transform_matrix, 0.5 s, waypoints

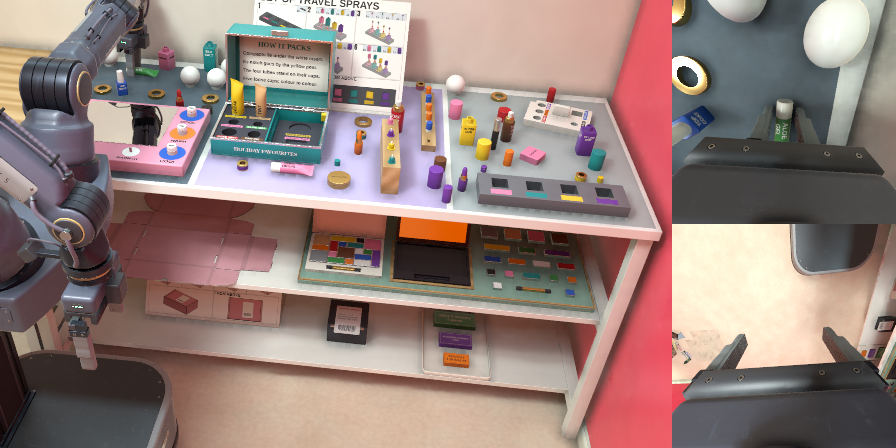R 310 -309 928, 0 0 -100, 0 100 0, 110. L -12 840 795, -7 0 -100, 11 99 -1, 32. Base. Camera 693 -1064 1749, -4 79 -61, 100 8 5
right matrix: -1.000 0.000 -0.002 0.310 0.000 1.000 -0.002 -0.309 0.002 -0.002 -1.000 0.928; gripper: 0.110
left matrix: -0.992 0.108 -0.068 -0.012 0.109 0.994 0.002 0.840 0.068 -0.005 -0.998 0.795; gripper: 0.032
base: 0.000 0.000 0.000

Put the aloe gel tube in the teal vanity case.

right matrix: -1.000 0.000 -0.001 0.310 0.000 1.000 -0.001 -0.309 0.001 -0.001 -1.000 0.928
left matrix: -0.992 0.109 -0.068 -0.012 0.109 0.994 0.002 0.840 0.068 -0.005 -0.998 0.795; gripper: 0.029
